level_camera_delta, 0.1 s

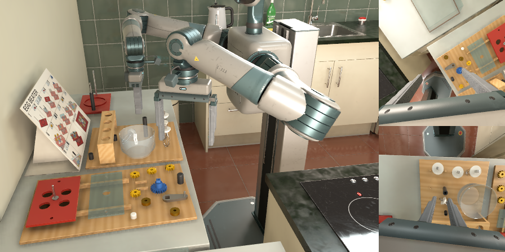R -213 609 1350, -1 100 0, 3 0 -100, 36. L -15 481 871, 0 100 0, -97 0 23, 128. Base. Camera 743, -1 46 89, 100 1 0

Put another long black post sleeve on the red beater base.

R511506491499501499500 L500500500 B500500500
